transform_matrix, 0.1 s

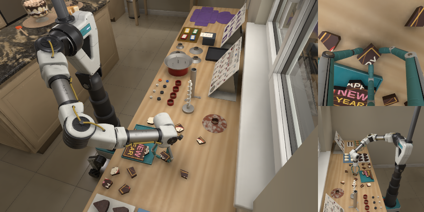R 516 -235 17, 0 0 -100, -15 -99 0, 47, tips 0 -30 200, 26 15 200, -26 15 200. Base. Camera 703 -763 1002, -25 65 -72, 95 31 -5
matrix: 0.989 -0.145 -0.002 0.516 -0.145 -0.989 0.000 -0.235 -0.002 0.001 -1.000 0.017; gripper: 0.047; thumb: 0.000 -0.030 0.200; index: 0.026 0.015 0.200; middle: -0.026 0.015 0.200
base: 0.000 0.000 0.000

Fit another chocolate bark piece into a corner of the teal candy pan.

matrix: 0.989 -0.145 -0.002 0.517 -0.145 -0.989 -0.001 -0.235 -0.001 0.001 -1.000 0.018; gripper: 0.032; thumb: 0.000 -0.026 0.199; index: 0.020 0.012 0.198; middle: -0.020 0.012 0.198
